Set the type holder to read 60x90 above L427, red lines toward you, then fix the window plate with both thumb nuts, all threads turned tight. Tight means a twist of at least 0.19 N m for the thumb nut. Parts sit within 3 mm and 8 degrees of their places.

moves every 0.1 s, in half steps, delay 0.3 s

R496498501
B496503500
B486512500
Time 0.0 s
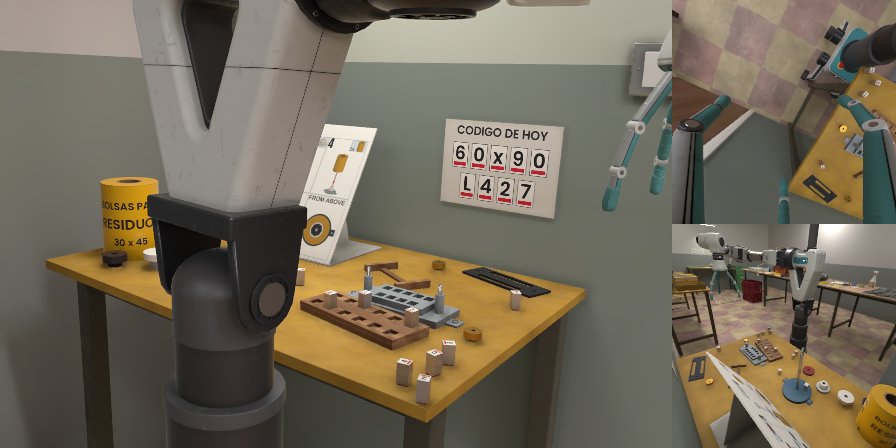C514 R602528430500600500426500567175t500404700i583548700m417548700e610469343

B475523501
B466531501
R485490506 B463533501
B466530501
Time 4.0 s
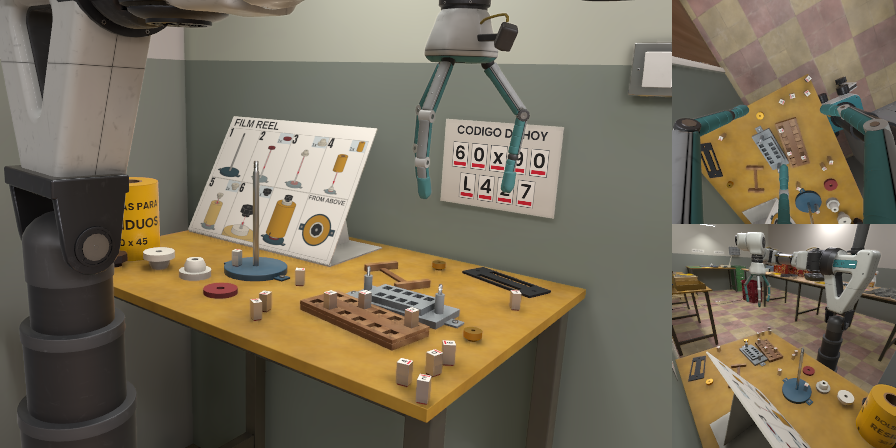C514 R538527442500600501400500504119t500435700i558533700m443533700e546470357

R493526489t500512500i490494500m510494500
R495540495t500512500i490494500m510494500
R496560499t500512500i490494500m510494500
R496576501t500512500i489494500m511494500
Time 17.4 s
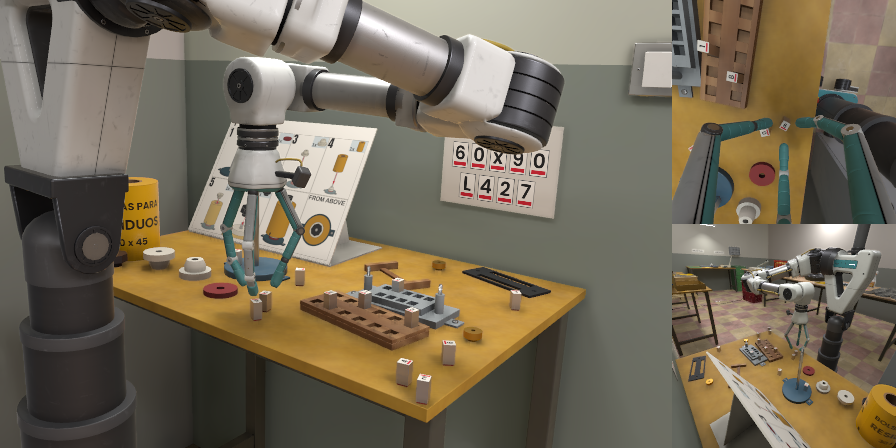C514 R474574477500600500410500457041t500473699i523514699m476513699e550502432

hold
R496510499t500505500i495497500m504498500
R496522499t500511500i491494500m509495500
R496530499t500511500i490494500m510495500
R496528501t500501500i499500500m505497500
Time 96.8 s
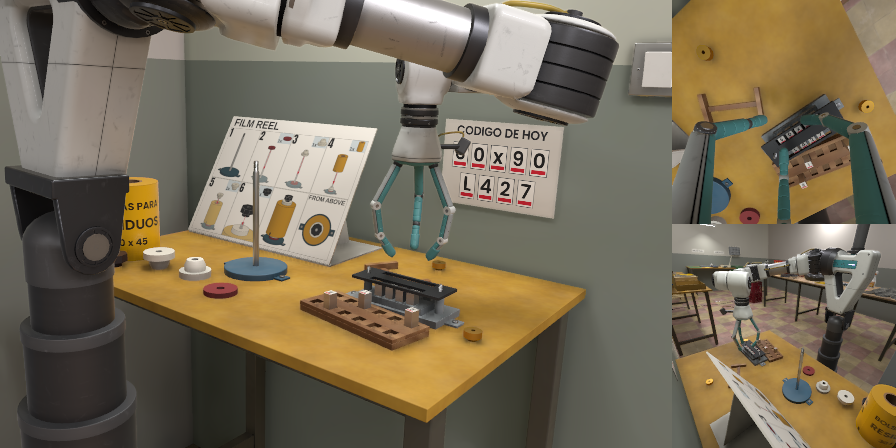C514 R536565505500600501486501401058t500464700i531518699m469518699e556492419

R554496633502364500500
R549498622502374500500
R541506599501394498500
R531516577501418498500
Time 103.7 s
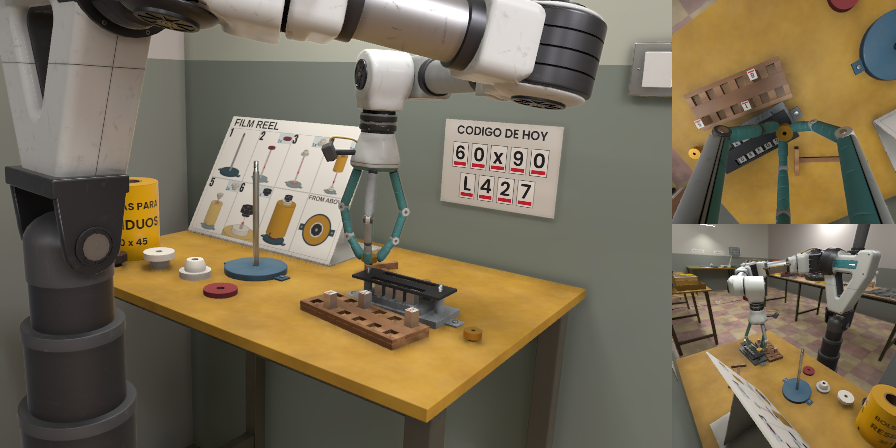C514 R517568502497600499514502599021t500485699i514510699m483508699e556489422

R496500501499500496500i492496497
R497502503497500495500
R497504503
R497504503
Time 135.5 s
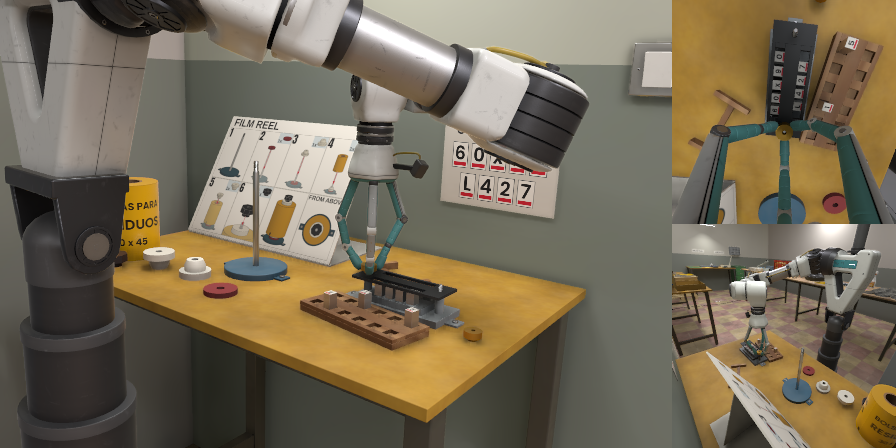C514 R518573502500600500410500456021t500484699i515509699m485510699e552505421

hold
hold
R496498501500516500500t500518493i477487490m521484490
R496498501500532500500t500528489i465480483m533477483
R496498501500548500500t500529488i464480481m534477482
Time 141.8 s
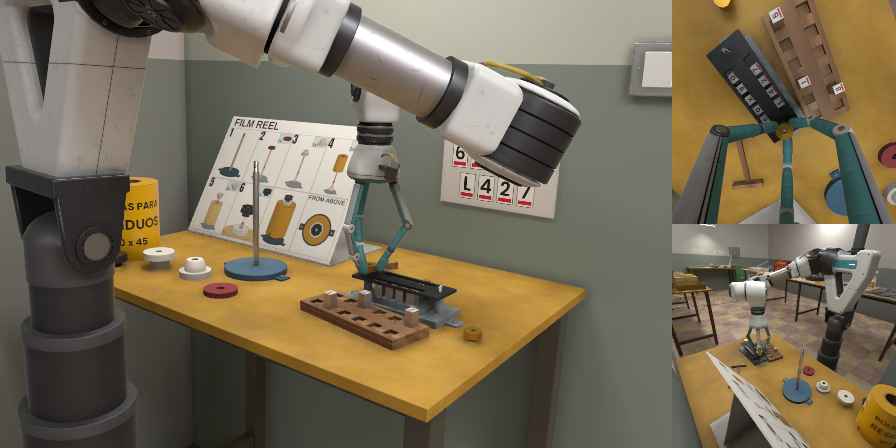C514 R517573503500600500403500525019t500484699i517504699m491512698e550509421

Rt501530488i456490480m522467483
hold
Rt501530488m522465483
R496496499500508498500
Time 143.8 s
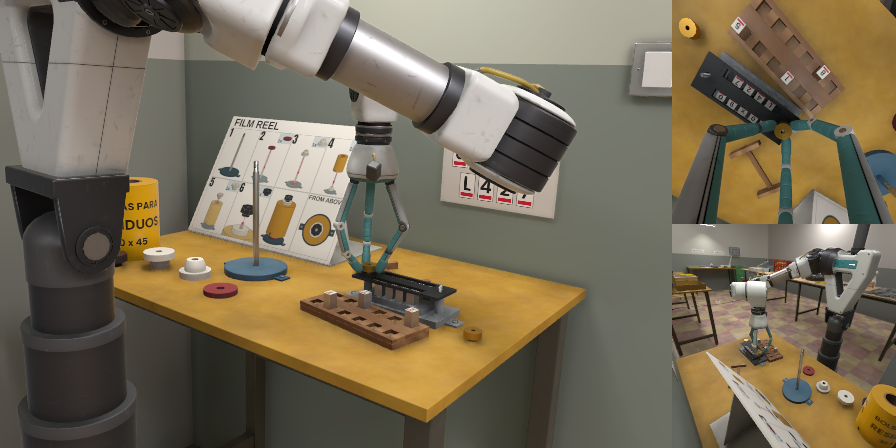C514 R517573503500600500415500552023t500480699i515508699m489511699e549511421

R520462474500430500500t500489500i510506500m488505500
R528472464500404500500t500485500i513508500m485506500
R537484458500382500500t500490500i510506500
R540492453500370500500m494502500
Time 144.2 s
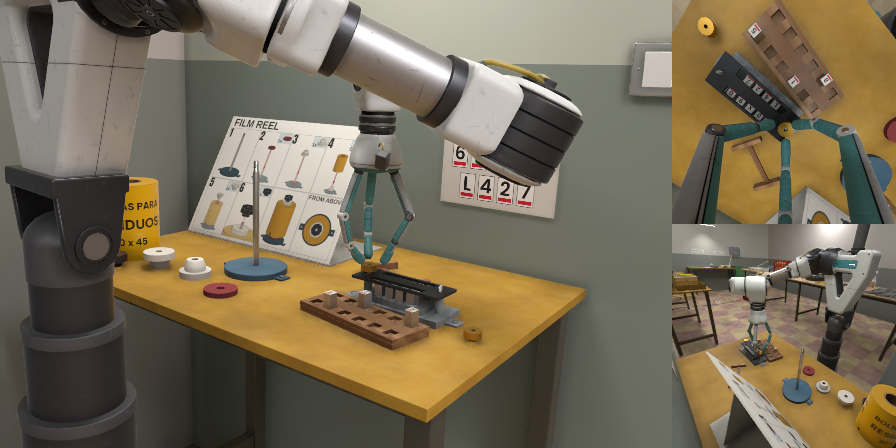C514 R519568501500600500409500540032t500476699i519511699m483513699e551509420

R543496450500362500500
R543496450500360500500
R543496450500358500500
R543498448500358498500
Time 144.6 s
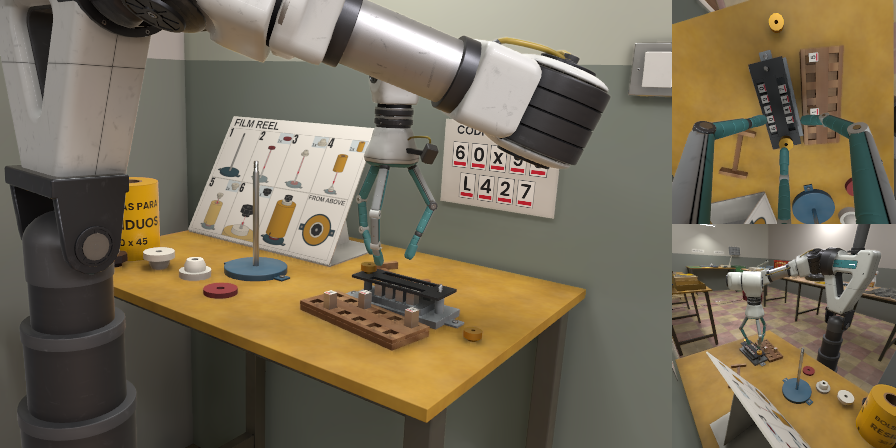C514 R525565494500600500403500477059t500464699i531518699m470518699e554503412

R543498450500358500500
R543498450500358500500
R543496450500358500500
R543498448500358500500e498466435
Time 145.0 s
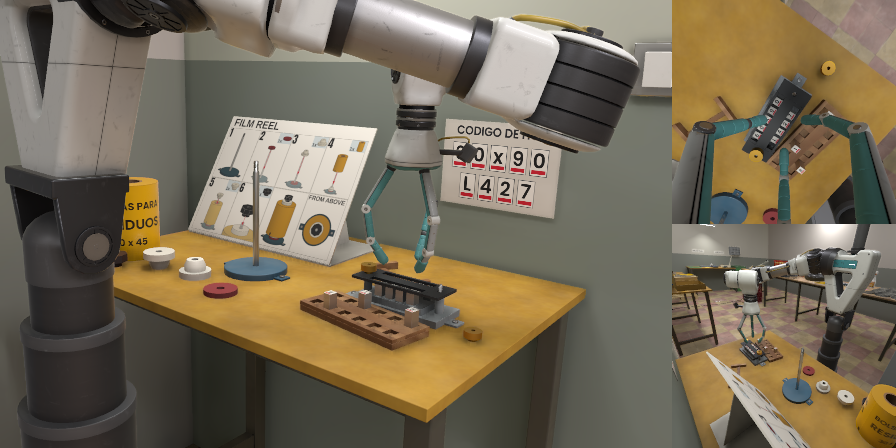C514 R532565486500600500449500414059t500464699i531518699m469518699e555498402

R543498448500358500500e496466435
R543498450500356500500
R543496450500356500500
R543496450500358500500
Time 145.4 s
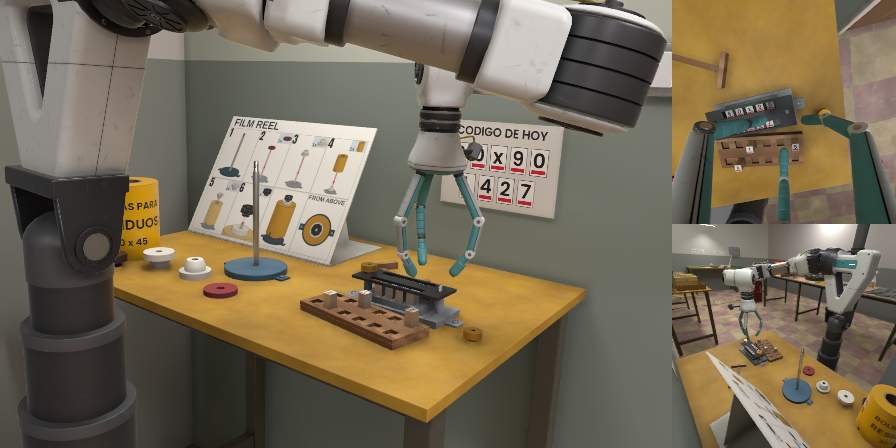C514 R540565478500600500525500403059t500464699i531518699m469518699e556493392

R541498451500364500500
R538500455500374500500
R530506464500394500500
R524516471500416500500
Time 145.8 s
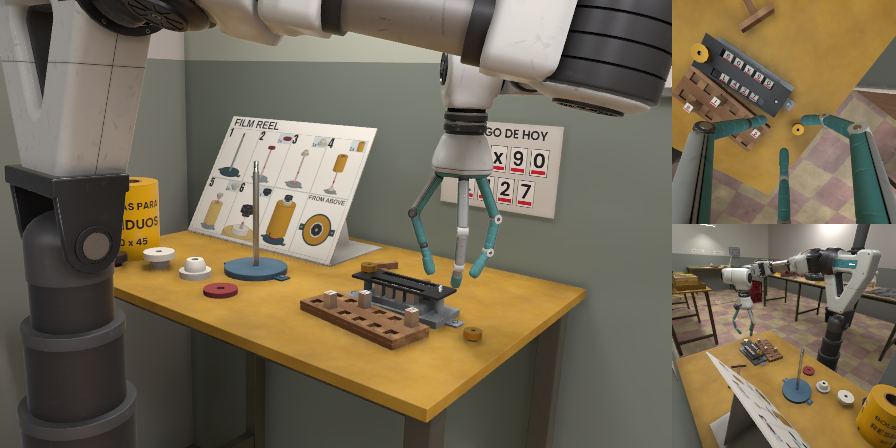C514 R548565470500600500587500451059t500464699i531518699m469518699e555489383

R514532482500446500500
R508548490500470500500
R501556496500486500500
R498556499
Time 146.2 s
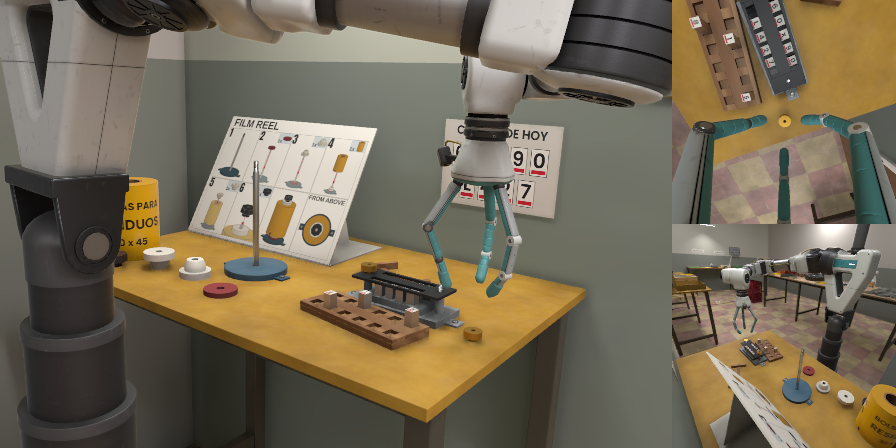C514 R553567464500600500600501507059t500464699i531518699m469518699e553486376

R498544499
R496532499
R498518500
hold
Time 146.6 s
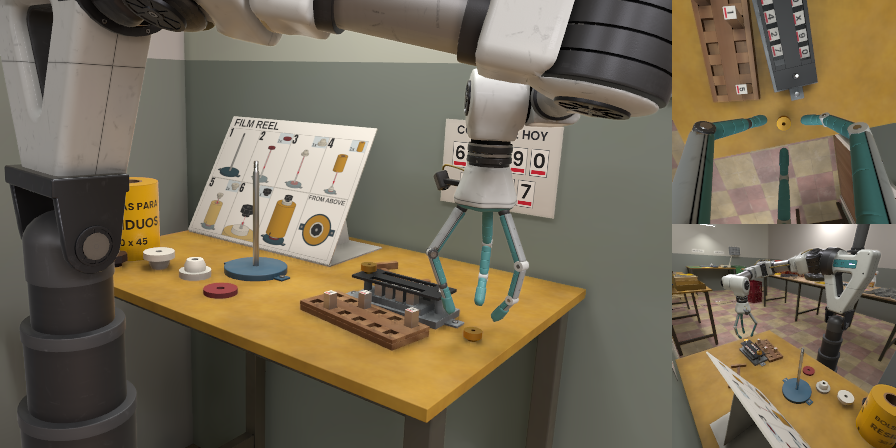C514 R554576463499600500599501516059t500464699i531518699m469518699e552488375

hold
hold
hold
R496506499t500505500i496497500m504498500
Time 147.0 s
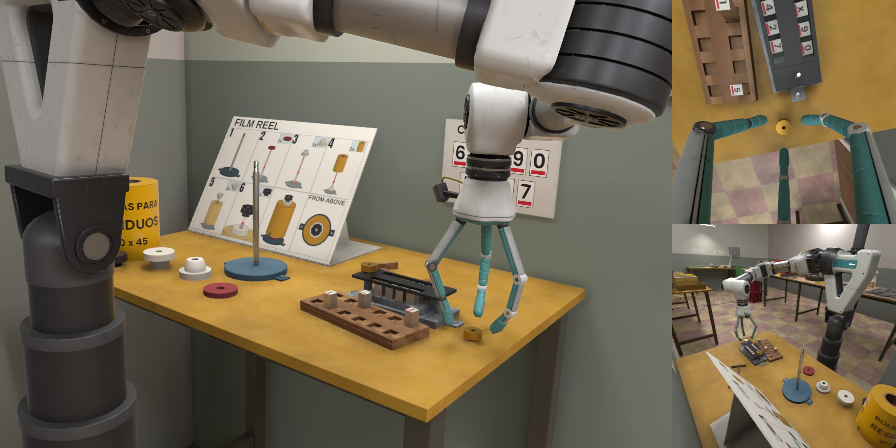C514 R554579463499600500599501516059t500464699i531518699m469518699e552490376

R496514499500500498500t500511500i491494500m509495500
R496520499t500511500i490494500m509494500
R498520500t500511500i490494500m509495500
R498516500t500511500i490495500m509495500
R496510501t500501500i499500500m500500501
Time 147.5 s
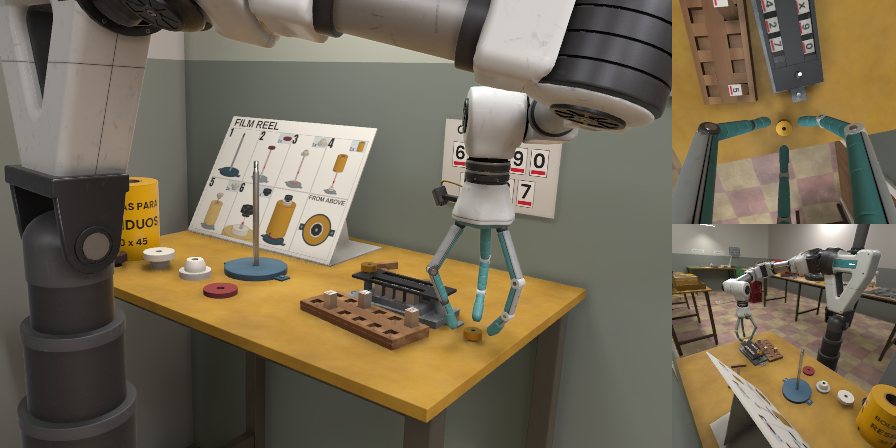C514 R554581463500600500599500516043t500472699i525514699m476514699e552490376

R496504501t500504499i494497498m505497499
Rt500508498i490494497m510494497
Rt500509498i489493497m511493497
Ri490494497m510494497
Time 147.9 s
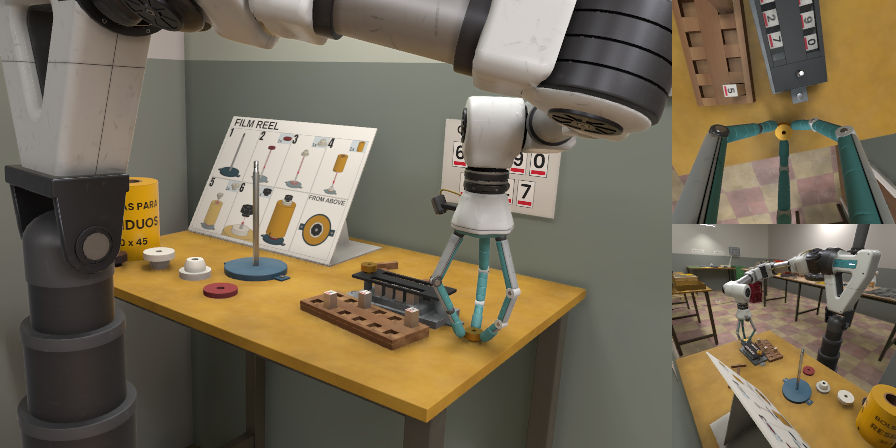C514 R554584463500600500599500516027t500481699i517510699m482510699e552491376

Rt500507498m511494497
Rm511494496
R498494500t500508497i489494496
R498488499m512494496
R498472500
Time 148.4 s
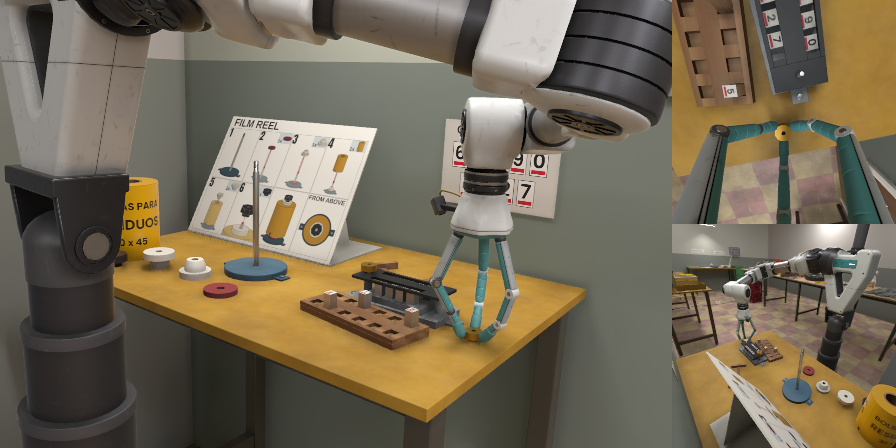C514 R554584463500600500599500516021t500484699i514508699m484509699e552492376

R498454500t500508498i488494496m512493496
R497436503502498500500
R495422503500494500500e504470491
R489418513500480500500t500509497m513493495
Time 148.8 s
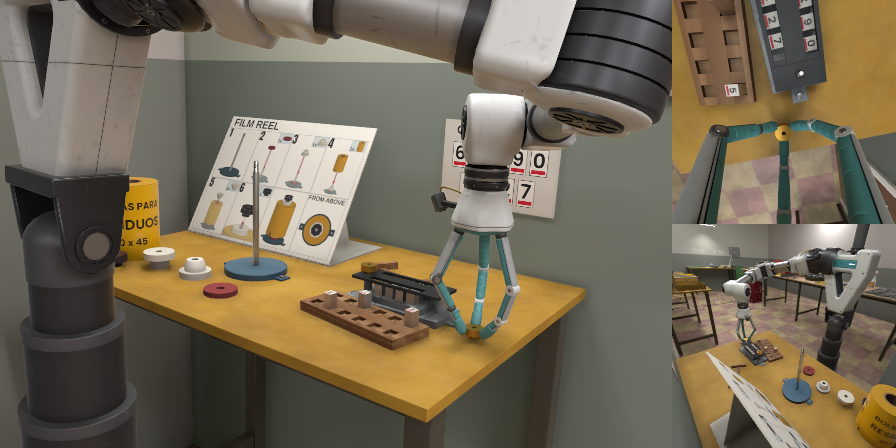C514 R554582463500600500599500516021t500484698i514508699m484509699e552491376

R483424525500462500500
R474440544500436502500i487493495
R465460560499412502500
R460476570499398502500
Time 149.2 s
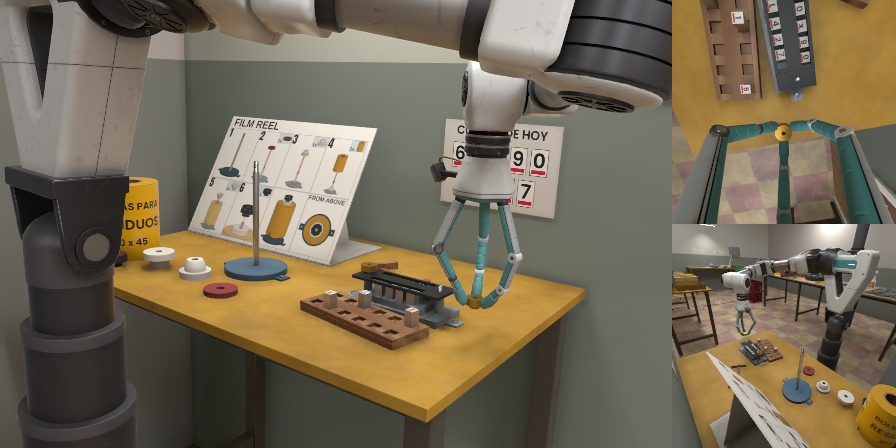C514 R553570464500600500598500522021t500484698i514508699m484509699e553487375

R460490572500396502500
R466502562501410504500
R472514546500430502500
R481522530500454502500
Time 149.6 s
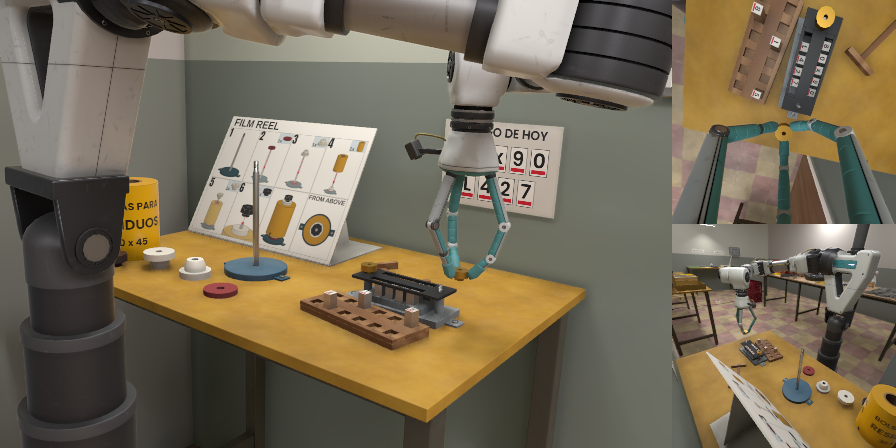C514 R548564473499600500576501565021t500484698i514508699m484509699e555487384

R487522515502474500500
R493516506
hold
hold
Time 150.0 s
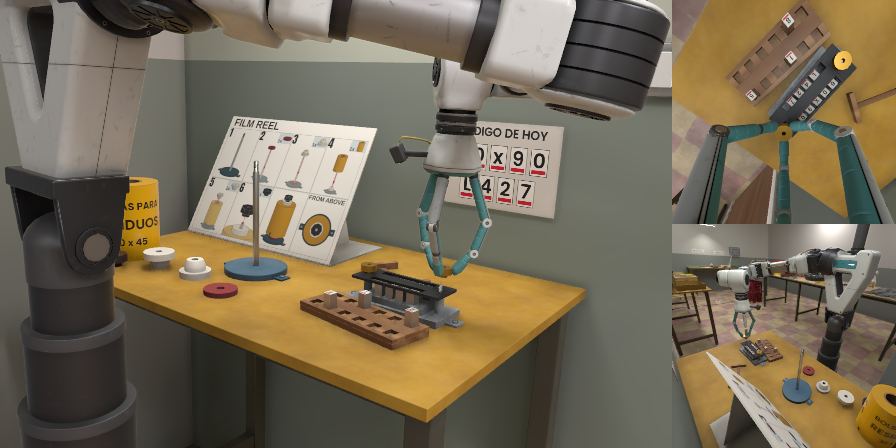C514 R544567481498600499547502588021t500484698i514508699m484509699e557490393

hold
hold
R496500499
R496502499501500498500
R496504501
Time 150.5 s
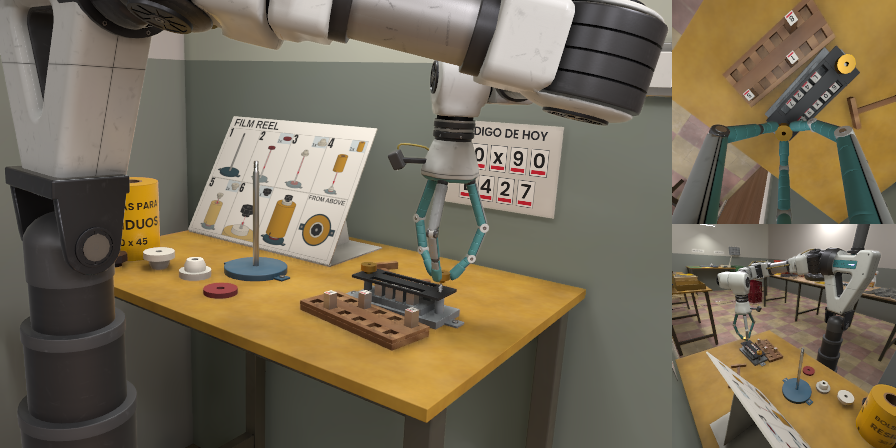C514 R544568481498600500544501590021t500484698i514508699m484509699e556491393

R498504500
R498506500
R498508500
R496508499t500508498i487494495m514492495
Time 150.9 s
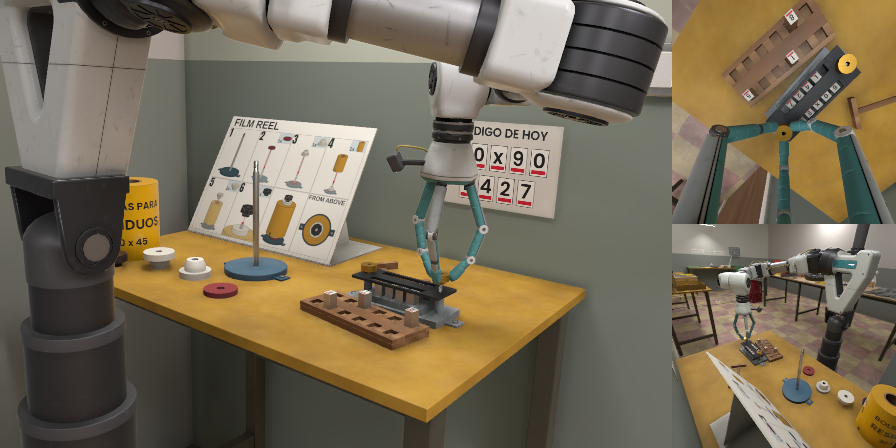C514 R544569481499600501544500590021t500484698i514508699m484509699e556491393

R496508499
hold
hold
hold
